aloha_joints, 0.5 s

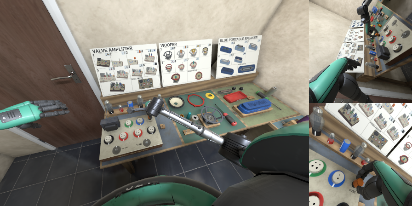R joints 24 27 -46 111 5 -84 55, 454 -84 94, 0 0 -100, 100 -9 0, 15, tips 9 33 123, 24 61 125, 7 65 125, -10 43 56, -22 42 51. L joints -11 47 25 116 92 -68 -76, 432 333 240, 52 -7 -85, -28 93 -25, 96, tips 15 12 123, 21 -106 124, 4 -106 125, -13 -107 122, -28 -104 102. Torso joints 366. Base. Head -14 46. Camera 89 -19 603, 66 -17 -73, -25 -97 1
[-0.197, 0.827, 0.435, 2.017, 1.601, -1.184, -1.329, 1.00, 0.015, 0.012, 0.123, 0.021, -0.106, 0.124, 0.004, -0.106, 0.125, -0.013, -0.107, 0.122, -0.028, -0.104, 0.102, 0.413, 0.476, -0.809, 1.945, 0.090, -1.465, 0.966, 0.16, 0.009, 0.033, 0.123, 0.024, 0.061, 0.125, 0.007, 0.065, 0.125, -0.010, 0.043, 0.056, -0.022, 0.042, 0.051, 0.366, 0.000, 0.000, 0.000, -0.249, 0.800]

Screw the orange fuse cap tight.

[-0.195, 0.826, 0.436, 2.010, 1.605, -1.186, -1.336, 1.00, 0.015, 0.012, 0.123, 0.021, -0.106, 0.124, 0.004, -0.106, 0.125, -0.013, -0.107, 0.122, -0.028, -0.104, 0.102, 0.410, 0.454, -0.807, 1.936, 0.062, -1.488, 0.986, 0.01, 0.024, 0.060, 0.112, 0.022, 0.051, 0.121, 0.006, 0.051, 0.119, -0.010, 0.043, 0.055, -0.021, 0.041, 0.051, 0.366, 0.000, 0.000, -0.001, -0.250, 0.798]
